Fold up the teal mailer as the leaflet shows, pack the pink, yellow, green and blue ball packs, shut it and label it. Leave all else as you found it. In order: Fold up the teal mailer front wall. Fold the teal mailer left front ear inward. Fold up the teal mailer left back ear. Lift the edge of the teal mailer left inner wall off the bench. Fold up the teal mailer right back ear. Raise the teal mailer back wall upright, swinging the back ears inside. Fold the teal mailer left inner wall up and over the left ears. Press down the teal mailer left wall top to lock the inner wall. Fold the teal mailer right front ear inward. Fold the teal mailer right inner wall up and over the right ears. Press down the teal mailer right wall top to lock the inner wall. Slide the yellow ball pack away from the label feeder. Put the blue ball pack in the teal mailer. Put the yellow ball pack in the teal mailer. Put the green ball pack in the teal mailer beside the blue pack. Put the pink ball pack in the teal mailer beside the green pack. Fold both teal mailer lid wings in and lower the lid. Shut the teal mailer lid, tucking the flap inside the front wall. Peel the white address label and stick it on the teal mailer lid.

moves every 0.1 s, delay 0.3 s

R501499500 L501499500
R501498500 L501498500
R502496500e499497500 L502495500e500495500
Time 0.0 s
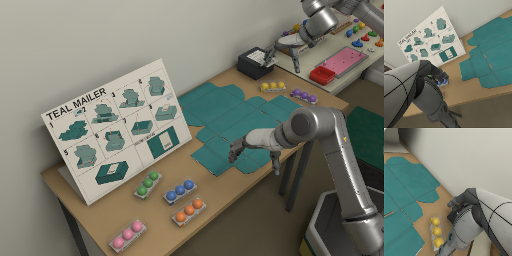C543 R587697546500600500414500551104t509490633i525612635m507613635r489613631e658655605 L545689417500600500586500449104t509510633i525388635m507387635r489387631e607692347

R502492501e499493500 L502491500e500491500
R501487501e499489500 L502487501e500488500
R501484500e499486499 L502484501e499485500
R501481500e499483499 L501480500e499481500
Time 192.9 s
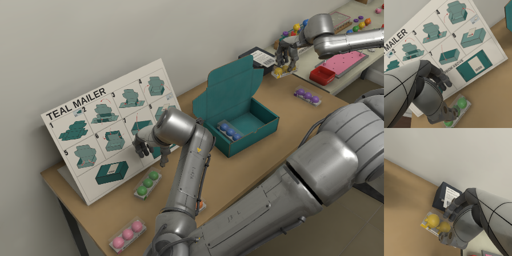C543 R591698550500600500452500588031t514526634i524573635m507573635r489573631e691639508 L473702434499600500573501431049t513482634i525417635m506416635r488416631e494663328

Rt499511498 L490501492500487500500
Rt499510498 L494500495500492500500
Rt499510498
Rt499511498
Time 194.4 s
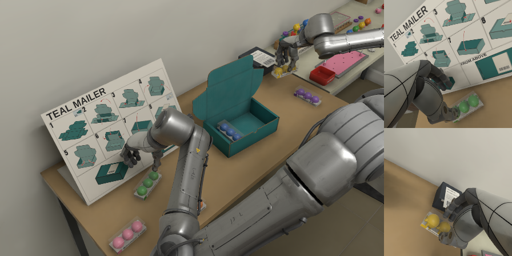C543 R591698550500600500452500588031t514526634i525573635m507573635r489574631e691639508 L467703430499600500588500452049t513482634i525417635m506416635r488416631e495666329

R501498487500484501500t499510498r501498499
R501497486500483501500t499511498
R501497486500482500500t499511498
R500497486500482500500t499511498r500499500
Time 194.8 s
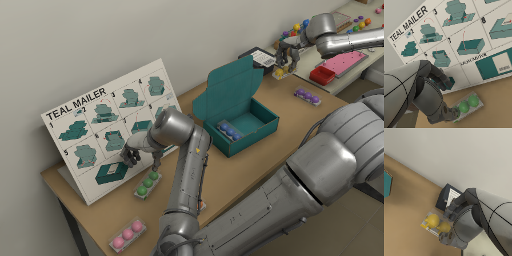C543 R591697548500600500442500582031t514526634i525573635m507573635r489574631e692638507 L467703430499600500588500452049t513482634i525417635m506416635r488416631e495666329

R500498486500482500500t499511497
R501498486500482500500t499511497e505485503
R501498485499482500500t499511498
R501497486499482500500t499510498
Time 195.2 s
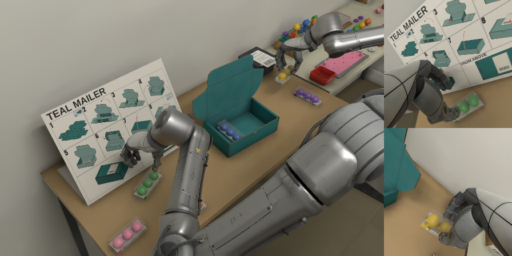C543 R591697541500600501422500563031t514526634i525573636m507573635r489574631e697634507 L467703430499600500588500452049t513482634i525417635m506416635r488416631e495666329

R501497486500482500500t499510498
R501497486500483500500t499511498
R501498486499483500500t499511498
R501498487500482500500t499511498
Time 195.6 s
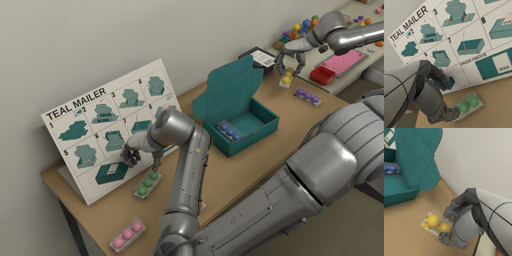C543 R591696535500600501408500539031t514526634i525573636m507573635r489574631e699627508 L467703430499600500588500452049t513482634i525417635m506416635r488416631e495666329

R501497487500482500500t499511498
R501497486499483500500t499511498
R500497485499483500500t499511498
R500498486500482500500t499511498e491486505
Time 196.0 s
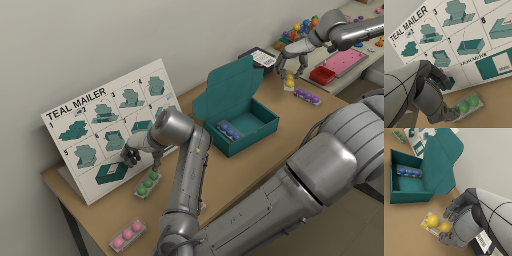C543 R591695529500600501400500509031t514526634i525573636m507573635r489574631e699619510 L467703430499600500588500452049t513482634i525417635m506416635r488416631e495666329

R500498486500482500500t499511498e487488506
R498498485500483500500t499511497
R487499482500484499500t499511497
R472499478500486499500t499511498
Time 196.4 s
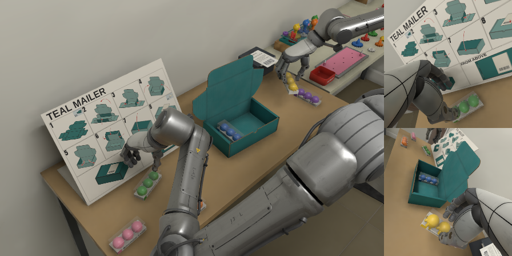C543 R591695523499600501402499482031t514526634i525573636m507573635r489574631e696613512 L467703430499600500588500452049t513482634i525417635m506416635r488416631e495666329

R462501474500487500500t499510498
R459501474500488500500t499510498 L500500499
R459501474500488500500t499511498e454508506
R460501473500488500500t499511498
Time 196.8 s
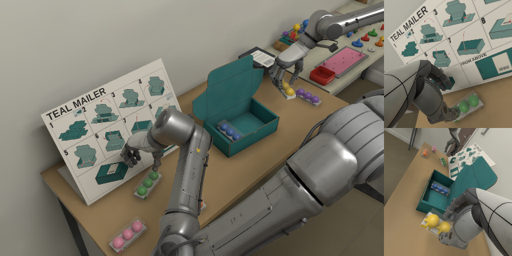C543 R582695515500600501407500463031t514526634i525573636m507573635r489574631e689614514 L467703430499600499588500452049t513482634i525417636m506416635r488416631e495666329

R460502473500489500500t499511498
R461503473500493501500t499511498
R462505472500496501500t499511498
R462506472t499511498
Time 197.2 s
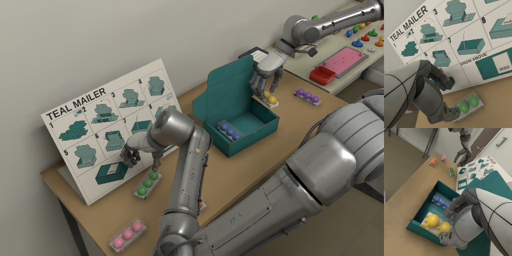C543 R564696504500600500416500446031t514526634i525573636m507573635r489574631e670618517 L467703430499600500588500452049t513482634i525417635m506416635r488416631e495666329

R471505478t499511498e468508494
R488502489t499511497e485502497
Rt499511497
Rt499511498
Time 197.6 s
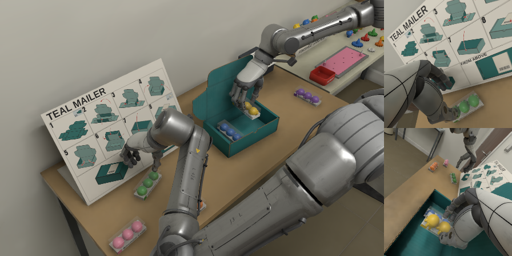C543 R546699492500600500419500441031t514526634i525573636m507573635r489574631e651624515 L466703430499600500588500452049t513482634i525417635m506416635r488416631e495666329

Rt499510498
R501499500t499510498
R501502500t499511498 L501501499
R501515500t499511498 L501511499
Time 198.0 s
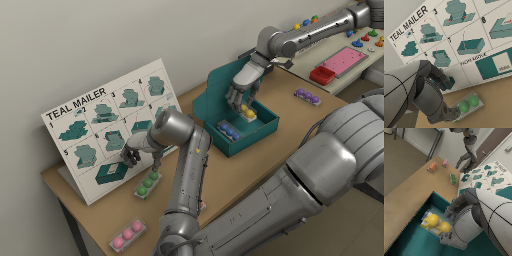C543 R545699491500600500419500442031t514526634i525573636m507573635r489574631e648624515 L467703430499600500588500452049t513482634i525417635m506416635r488416631e496666329

R502528500t499511498 L501521499
R502535500t499511498 L501526499
R500533499500499500500t499511498 L501525499
R493520493t499511498 L502520499
